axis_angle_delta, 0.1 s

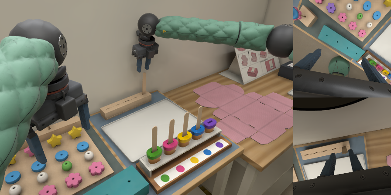R 1024 -440 182, 20 -7 -98, -35 -94 0, 35. L 858 124 273, 0 0 -100, 0 -100 0, 110. Camera 519 323 601, 45 -71 -54, -85 -53 -1

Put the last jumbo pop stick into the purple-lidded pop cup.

right position: 0.0 -0.1 -0.6
left position: 0.0 0.0 0.0
